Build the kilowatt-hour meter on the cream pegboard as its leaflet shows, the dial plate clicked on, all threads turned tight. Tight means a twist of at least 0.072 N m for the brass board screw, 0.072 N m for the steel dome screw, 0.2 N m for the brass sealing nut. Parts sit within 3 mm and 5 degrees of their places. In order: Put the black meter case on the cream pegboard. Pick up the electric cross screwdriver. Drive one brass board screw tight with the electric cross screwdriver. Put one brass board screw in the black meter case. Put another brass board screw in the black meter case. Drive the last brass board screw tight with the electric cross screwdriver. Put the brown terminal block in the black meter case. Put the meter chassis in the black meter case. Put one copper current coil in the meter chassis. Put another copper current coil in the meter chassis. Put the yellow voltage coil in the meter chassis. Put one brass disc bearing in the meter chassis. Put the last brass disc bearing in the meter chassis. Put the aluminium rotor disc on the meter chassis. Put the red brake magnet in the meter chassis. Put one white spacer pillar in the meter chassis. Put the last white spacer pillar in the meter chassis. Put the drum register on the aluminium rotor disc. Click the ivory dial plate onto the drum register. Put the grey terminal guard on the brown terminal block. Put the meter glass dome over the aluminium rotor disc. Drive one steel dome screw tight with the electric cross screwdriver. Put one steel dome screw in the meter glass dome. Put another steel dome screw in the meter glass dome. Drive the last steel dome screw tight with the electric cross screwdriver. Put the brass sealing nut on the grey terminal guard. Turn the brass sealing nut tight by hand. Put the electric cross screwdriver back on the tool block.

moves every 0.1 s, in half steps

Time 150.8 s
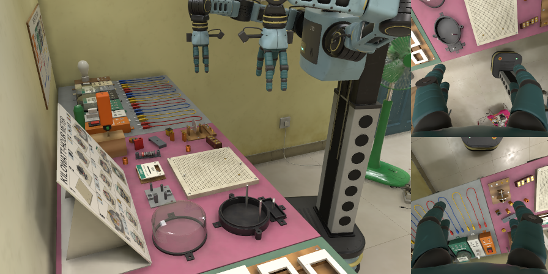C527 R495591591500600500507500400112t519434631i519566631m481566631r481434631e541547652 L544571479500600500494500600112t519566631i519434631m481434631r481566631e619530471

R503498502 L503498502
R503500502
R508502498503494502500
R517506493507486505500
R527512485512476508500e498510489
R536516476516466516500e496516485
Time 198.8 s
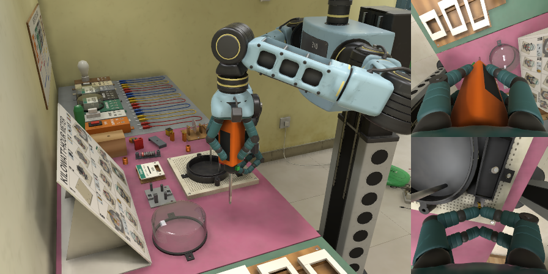C527 R528646478500600500582500557000t519493610i519508610m481506609r481494609e525578554 L513589412500600500400500498020t519518630i519482630m481483630r481517631e584556394

R502510501 Li502543467m502542468r502457467
R501498503 Li502543467m502542468r502457467
Li502543467m502542468r502457467
Li502543467m502542468r502457467
Li502543467m502542468r502457467
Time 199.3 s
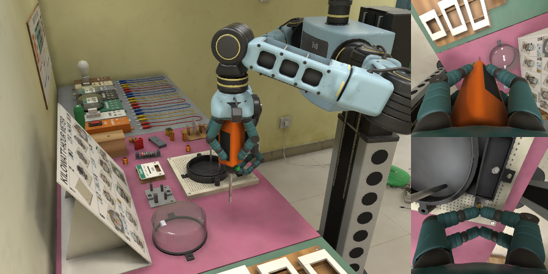C527 R528646478500600501582500558000t519493610i519508609m481506609r481494609e525578554 L513589412500600500400500498020t519518630i519482630m481483630r481517631e584556394

R503498502 Li502543467m502542468r502457467
Li502543467m502542468r502457467
R503496502 Li502543467m502542468r502457467
R502492501 Li502543467m502542468r502457467
R502490501 Li502543467m502542468r502457467
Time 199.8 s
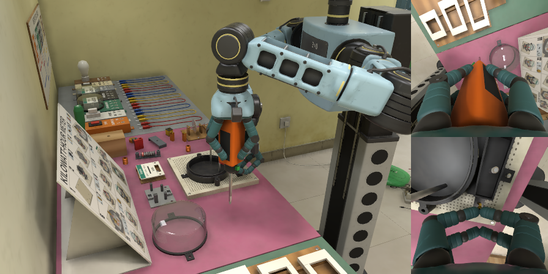C527 R528646478500600500582500557000t519493610i519508609m481506609r481494609e525578554 L513589412500600500400500498020t519518630i519482630m481483630r481517631e584556394

Li502543467m502542468r502457467
Li502543467m502542468r502457467
Li502543467m502542468r502457467
R502498504 Li502543467m502542468r502457467
Li502543467m502542469r502457468
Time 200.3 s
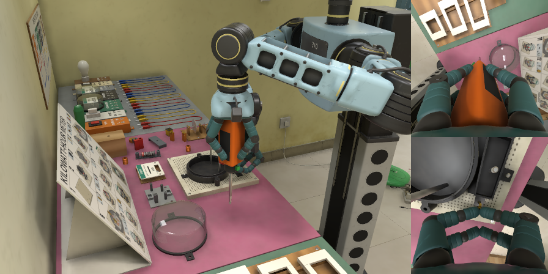C527 R528645478500600500582500557000t519493610i519508609m481506609r481494609e525578554 L513589412500600500400500498020t519518630i519482630m481483630r481517631e584556394

Li502543467m502542469r502457468
R501498503499498502500 Li502543467m502542469r502457468
R499500504 Li502543467m502542469r502457468
R498504503 Li502543466m502542468r502457467
R499506504 Lt498474487i502543466m502542468r502457467
R499508504 Li502543467m502542469r502457468
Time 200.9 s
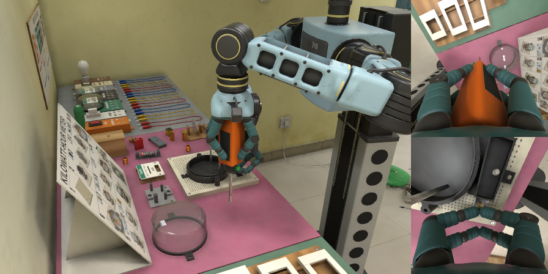C527 R528646478500600500581500558000t519493610i519508609m481506609r481494609e525578554 L513589412500600500400500498020t519518630i519482630m481483630r481517631e584556394

R501508503 Li502543467m502542468r502457467
R501508503 Li502543467m502542468r502457467
R502510501 Li502543467m502542468r502457467
R502512501 Li502543467m502542468r502457467
R503512502 Li502543467m502542468r502457467
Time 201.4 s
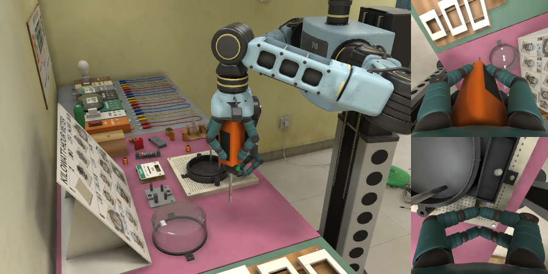C527 R528648478500600500581500558000t519493610i519508609m481506609r481494609e525579554 L513589412500600500400500498020t519518630i519482630m481483630r481517631e584556394

R502512504 Li502543467m502542468r502457467
Li502543467m502542468r502457467
Ri500496498 Li502543467m502542468r502457467
Li502543467m502542468r502457467
Li502543467m502542468r502457467
Li502543467m502542468r502457467
Li502543467m502542468r502457467
Ri500497498m500498499r500502499 Li502543467m502542468r502457467
Rt500501499i500499499m500499499r500501499 Li502543467m502542468r502457467
Rt500499500i500501500m500501500r500499500 Li502543467m502542468r502457467
Rt500497500i500503500m500503500r500497500 Li502543467m502542468r502457467
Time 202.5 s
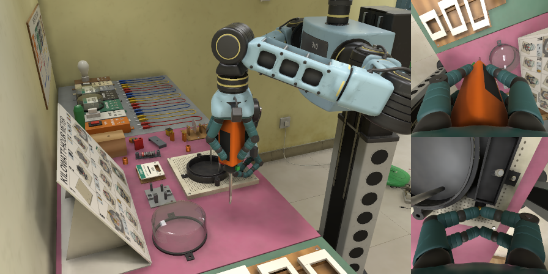C527 R528649478500600500581500558000t519493610i519509610m481507609r481493609e526580554 L513589412500600500400500498020t519518630i519482630m481483630r481517631e584556394

Rt500494500i500505500m500505500r500495500 Li502543467m502542468r502457467
Rt500491500i500508500m500509500r500491500 Li502543467m502542468r502457467
Ri500506499 Li502543467m502542468r502457467
Li502543467m502542468r502457467
Li502543467m502542468r502457467
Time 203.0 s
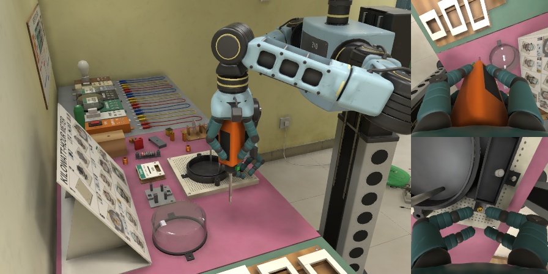C527 R528649478500600500581500558016t519484610i519516609m481516609r481484609e526580554 L513589412500600500400500498020t519518630i519482630m481483630r481517631e584556394

Li502543467m502542469r502457468
Rt500500499 Li502543467m502542469r502457468
Li502543467m502542468r502457467
Li502543467m502543468r502457467
Li502543467m502542468r502457467
Li502543467m502542469r502457468
Li502543467m502542469r502457468
R502496501 Li502543467m502542469r502457468
R501478503499498502500 Li502543467m502543469r502457468
R500454507499494502500 Li502543467m502543469r502457468
R495430535500480500500 Li502543467m502542469r502457468
